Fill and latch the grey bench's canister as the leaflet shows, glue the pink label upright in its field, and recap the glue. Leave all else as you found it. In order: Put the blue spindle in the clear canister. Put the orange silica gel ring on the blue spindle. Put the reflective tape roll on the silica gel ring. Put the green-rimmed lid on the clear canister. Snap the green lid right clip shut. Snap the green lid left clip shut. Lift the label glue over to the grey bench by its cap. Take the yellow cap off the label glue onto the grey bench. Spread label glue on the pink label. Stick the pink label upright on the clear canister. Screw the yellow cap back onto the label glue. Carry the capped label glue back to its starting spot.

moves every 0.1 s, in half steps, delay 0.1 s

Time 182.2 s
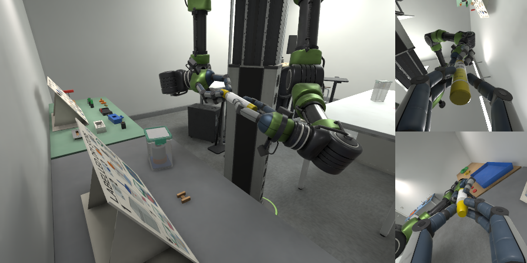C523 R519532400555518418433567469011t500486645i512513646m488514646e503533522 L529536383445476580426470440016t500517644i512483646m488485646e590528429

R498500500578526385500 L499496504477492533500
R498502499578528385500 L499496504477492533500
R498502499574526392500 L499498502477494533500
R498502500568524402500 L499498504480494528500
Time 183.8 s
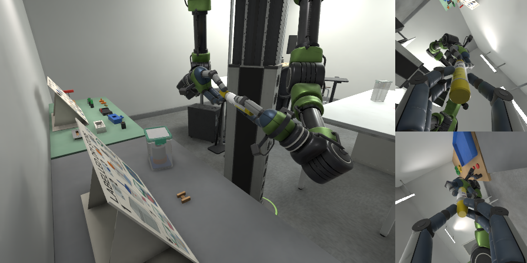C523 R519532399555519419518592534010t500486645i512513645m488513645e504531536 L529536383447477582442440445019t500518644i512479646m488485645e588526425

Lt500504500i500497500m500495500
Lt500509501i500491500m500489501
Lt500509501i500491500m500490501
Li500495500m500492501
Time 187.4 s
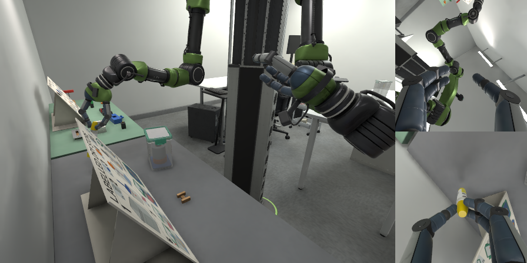C523 R402567426482595473597522509010t500486644i512513645m488513645e492532506 L538512371447477581442440445042t500530645i512471646m488471646e590524420

R356534503529532476500
R357532507527532477500
R369528513524528480500 L500498502
R383522517520526482500
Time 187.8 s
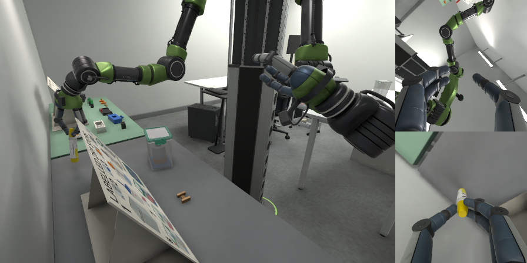C523 R377574426493599492600506492010t500486644i512513645m488513645e465520485 L537512371447477581442440445042t500530645i512471646m488471646e590524420

R410514519515520486500
R438506516510514491500
R468500510505508495500
R487498505
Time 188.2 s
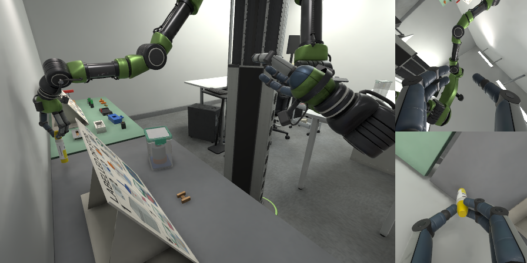C523 R365577429500600499599500484010t500486644i512513645m488513645e452510479 L537512371447477581442440445042t500530645i512471646m488471646e590524420

hold
hold
hold
hold
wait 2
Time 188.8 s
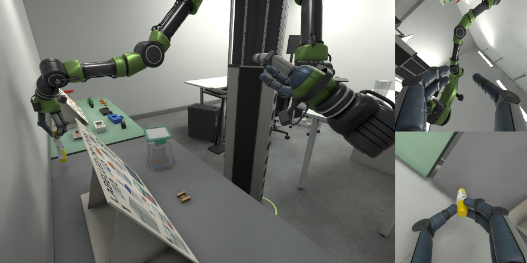C523 R364577429500600500599500483010t500486644i512513645m488513645e450508478 L537512371447477581442440445042t500530645i512471646m488471646e590524420

L504498501
hold
hold
L502500501
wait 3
R500510502502500500500
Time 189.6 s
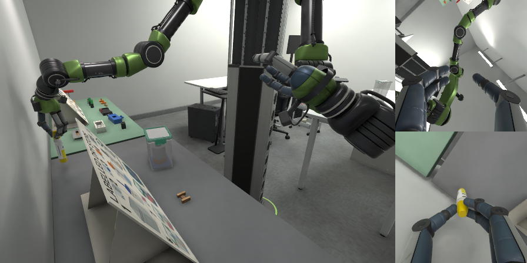C523 R364577429500600500599500483010t500486644i512513645m488513645e450508478 L538512371447477581442440445042t500530645i512471646m488471646e591524420

R502524501t500520490m500484493
R502532500
R502530500502500500500
R502524501
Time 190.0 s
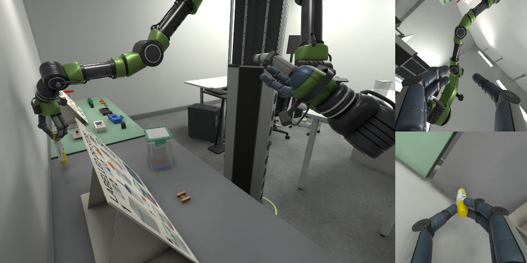C523 R364580429501600501599499483009t500487644i512513645m488514645e449506476 L538512371447477581442440445042t500530645i512471646m488471646e591524420

R502518501
hold
hold
hold
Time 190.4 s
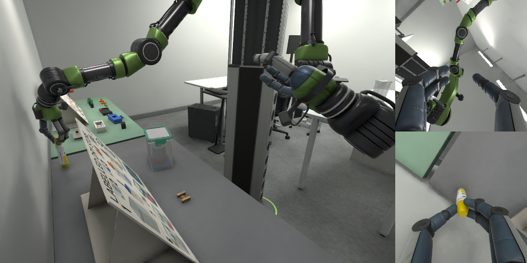C523 R364583429501600501599499483009t500487644i512513645m488514645e448505476 L538512371447477581442440445042t500530645i512471646m488471646e591524420

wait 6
Rt500510496i500493498m500491497
Rt500499500i500499500m500499500
Rt500498500i500501500m500501500
Rt500498500i500503500m500503500
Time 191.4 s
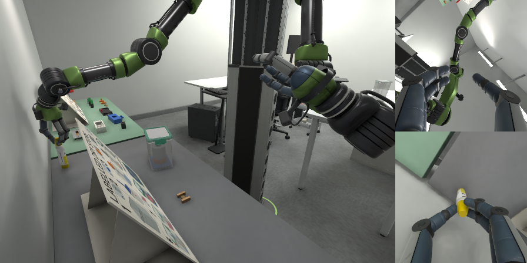C523 R364584429501600501599499483012t500485645i512514646m488514646e448505476 L538512371447477581442440445042t500530645i512471646m488471646e591524420

Rt500498500i500504500m500504500
Rt500493500i500508500m500508500
Rt500492500i500508500m500508500
Rt500494501m500505501
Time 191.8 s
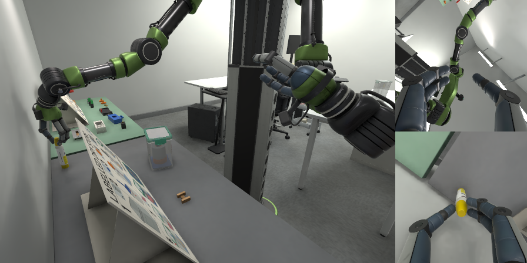C523 R364584429501600501599499483026t500478645i512521646m488521646e448505476 L538512371447477581442440445042t500530645i512471646m488471646e591524420

hold
hold
R503488503i500501501
R503470503
R503452503499500502500
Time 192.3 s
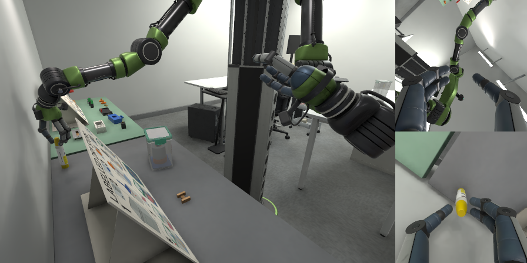C523 R364583429501600501598499483031t500475646i512524646m488523647e448506476 L538512371447477581442440445042t500530645i512471646m488471646e591524420

R505440503497500505500
R510440506490502511500
R518444508484502518500
R525448510478502526500
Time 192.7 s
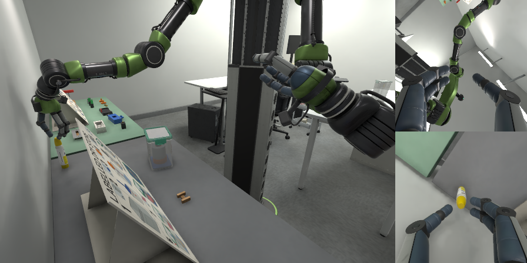C523 R364575429497600499598503482031t500475646i512524647m488523647e454512480 L538512371447477581442440445042t500530645i512471646m488471646e591524420

R532450511475498533500
R536448511474496536500
R542444512476492537500
R546438511478490535500
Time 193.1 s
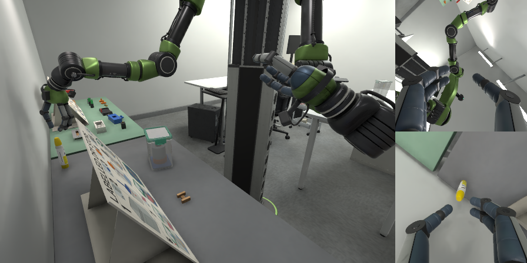C523 R369567430480597486597517482031t500475646i512524647m488523647e467522489 L538512371447477581442440445042t500530645i512471646m488471646e591524420

R550436508484486533500
R545440507488488528500
R539450507493490520500
R526464506495492514500
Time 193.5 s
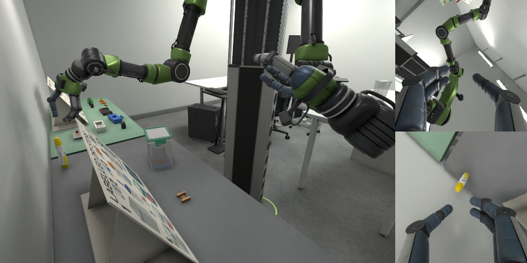C523 R375558431466591477594531485031t500475646i512524647m488523647e476527495 L538512371447477581442440445042t500530645i512471646m488471646e590524420

hold
hold
L500498502
hold
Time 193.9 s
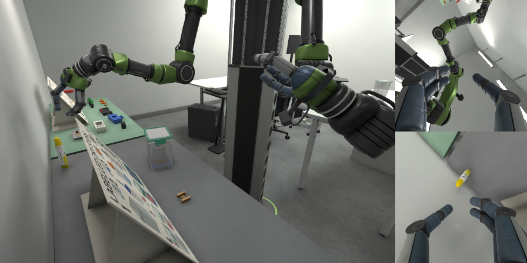C523 R378553431462589474592536488031t500475646i512524647m488523647e480529498 L538512371447477581442440445042t500530645i512471646m488471646e590524420

hold
hold
hold
hold
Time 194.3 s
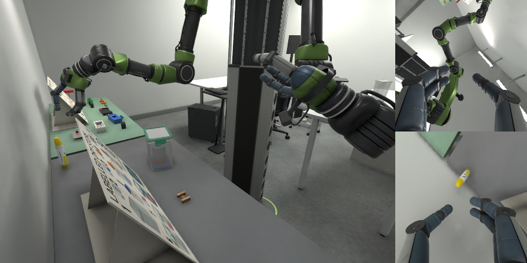C523 R378553431462589473592536488031t500475646i512524647m488523647e480529498 L538512371447477581442440445042t500530645i512471646m488471646e590524420

R500500502
hold
hold
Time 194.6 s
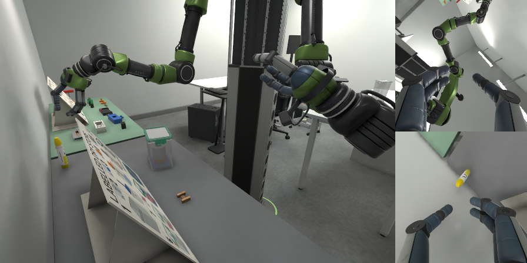C523 R378554431462589474592536488031t500475646i512524647m488523647e480529498 L538512371447477581442440445042t500530645i512471646m488471646e590524420

hold
hold
hold
hold
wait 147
done
